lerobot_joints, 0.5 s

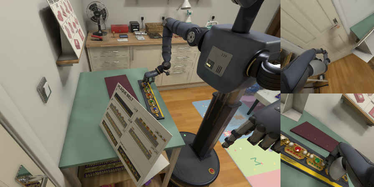R joints 4 93 -78 127 -50 -54 138, 309 -395 42, 31 2 -95, 94 -16 30, 0, tips 21 44 80, 18 46 124, 6 44 74, -10 40 66, -22 39 59. L joints 68 95 -36 127 91 -83 34, 396 386 414, 0 0 -100, -100 0 0, 0, tips 33 -78 94, 28 -110 122, 5 -40 64, -10 -38 59, -22 -37 55. Torso joints 774. Base. Camera 729 474 718, -31 -72 -62, -93 37 3
{"right_j1.pos": 4.4, "right_j2.pos": 92.8, "right_j3.pos": -77.8, "right_j4.pos": 127.2, "right_j5.pos": -49.7, "right_j6.pos": -53.5, "right_j7.pos": 137.8, "right_grip.pos": 0, "right_thumb_x.pos": 20.8, "right_thumb_y.pos": 43.9, "right_thumb_z.pos": 80.3, "right_index_x.pos": 17.5, "right_index_y.pos": 46.2, "right_index_z.pos": 123.9, "right_middle_x.pos": 6.1, "right_middle_y.pos": 43.7, "right_middle_z.pos": 74.5, "right_ring_x.pos": -10.0, "right_ring_y.pos": 39.9, "right_ring_z.pos": 66.3, "right_little_x.pos": -22.0, "right_little_y.pos": 38.9, "right_little_z.pos": 59.4, "left_j1.pos": 68.5, "left_j2.pos": 95.3, "left_j3.pos": -36.3, "left_j4.pos": 127.0, "left_j5.pos": 90.6, "left_j6.pos": -83.4, "left_j7.pos": 33.9, "left_grip.pos": 0, "left_thumb_x.pos": 32.7, "left_thumb_y.pos": -78.3, "left_thumb_z.pos": 94.5, "left_index_x.pos": 28.4, "left_index_y.pos": -109.7, "left_index_z.pos": 121.5, "left_middle_x.pos": 5.4, "left_middle_y.pos": -40.0, "left_middle_z.pos": 64.3, "left_ring_x.pos": -9.8, "left_ring_y.pos": -37.9, "left_ring_z.pos": 58.5, "left_little_x.pos": -22.2, "left_little_y.pos": -37.2, "left_little_z.pos": 54.6, "t1.pos": 773.5, "forward.pos": 0.0, "left.pos": 0.0, "turn_left.pos": 0.0}

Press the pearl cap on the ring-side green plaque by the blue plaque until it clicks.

{"right_j1.pos": 4.5, "right_j2.pos": 94.9, "right_j3.pos": -77.7, "right_j4.pos": 129.0, "right_j5.pos": -49.0, "right_j6.pos": -53.1, "right_j7.pos": 137.8, "right_grip.pos": 0, "right_thumb_x.pos": 20.7, "right_thumb_y.pos": 44.1, "right_thumb_z.pos": 80.4, "right_index_x.pos": 17.4, "right_index_y.pos": 48.7, "right_index_z.pos": 125.2, "right_middle_x.pos": 5.7, "right_middle_y.pos": 43.6, "right_middle_z.pos": 74.2, "right_ring_x.pos": -10.0, "right_ring_y.pos": 39.9, "right_ring_z.pos": 66.4, "right_little_x.pos": -22.1, "right_little_y.pos": 38.6, "right_little_z.pos": 59.6, "left_j1.pos": 68.5, "left_j2.pos": 95.2, "left_j3.pos": -36.2, "left_j4.pos": 126.9, "left_j5.pos": 90.6, "left_j6.pos": -83.6, "left_j7.pos": 33.9, "left_grip.pos": 0, "left_thumb_x.pos": 33.1, "left_thumb_y.pos": -77.8, "left_thumb_z.pos": 94.5, "left_index_x.pos": 28.3, "left_index_y.pos": -108.9, "left_index_z.pos": 121.6, "left_middle_x.pos": 5.7, "left_middle_y.pos": -40.0, "left_middle_z.pos": 64.6, "left_ring_x.pos": -9.9, "left_ring_y.pos": -38.0, "left_ring_z.pos": 58.5, "left_little_x.pos": -21.7, "left_little_y.pos": -37.3, "left_little_z.pos": 55.4, "t1.pos": 772.9, "forward.pos": 0.0, "left.pos": -0.1, "turn_left.pos": 0.0}
